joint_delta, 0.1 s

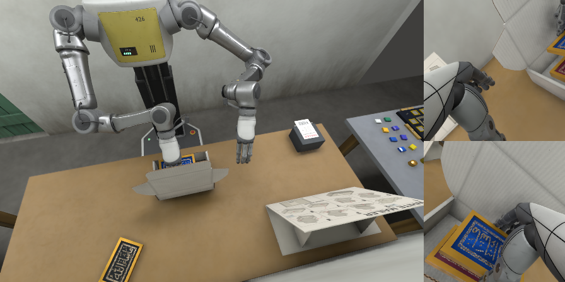R joints 50 10 -63 99 12 -97 76, 607 90 117, 2 -1 -100, 100 2 2, 93, tips 10 -1 134, 25 109 136, 7 108 136, -11 108 132. L joints 16 57 -19 123 41 -68 31, 600 353 162, 9 -2 -100, -97 24 -9, 104, tips 9 10 133, 25 -113 135, 7 -113 135, -11 -113 131. Torso joints 833. Base. Camera 1005 153 877, -54 11 -83, 20 98 0

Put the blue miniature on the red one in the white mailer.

R498491478464494537517485t498531499i499485503m500489500r500495501 L500500500501500499501500t500500500i500500500m500499500r500500500 B500500500
